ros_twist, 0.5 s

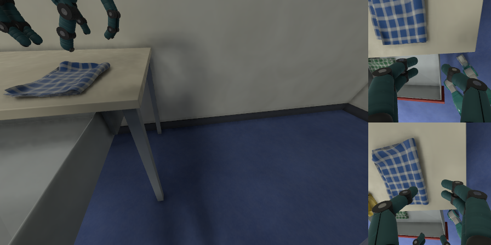R 634 -201 930, 12 12 -99, -71 -68 -17, 43, tips 0 -31 146, 12 30 146, -12 30 147. L 518 -80 928, 12 12 -99, -71 -69 -16, 44, tips 0 31 145, 12 -30 147, -12 -30 147. Base. Head -46 40. Camera 160 -61 953, 53 -55 -64, -72 -70 0

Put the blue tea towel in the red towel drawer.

right_twist: {linear: {x: 0.000, y: 0.000, z: 0.000}, angular: {x: 0.00, y: 0.00, z: 0.00}}
right_gripper: {position: 0.043}
right_thumb: {thumb_x: 0.000, thumb_y: 0.000, thumb_z: 0.000}
right_index: {index_x: 0.000, index_y: 0.000, index_z: 0.000}
right_middle: {middle_x: 0.000, middle_y: 0.000, middle_z: 0.000}
left_twist: {linear: {x: 0.000, y: 0.000, z: 0.000}, angular: {x: 0.00, y: 0.00, z: 0.00}}
left_gripper: {position: 0.044}
left_thumb: {thumb_x: 0.000, thumb_y: 0.000, thumb_z: 0.000}
left_index: {index_x: 0.000, index_y: 0.000, index_z: 0.000}
left_middle: {middle_x: 0.000, middle_y: 0.000, middle_z: 0.000}
cmd_vel: {linear: {x: 0.065, y: -0.142}, angular: {z: 0.193}}
head: {pan: 0.00, tilt: 0.00}
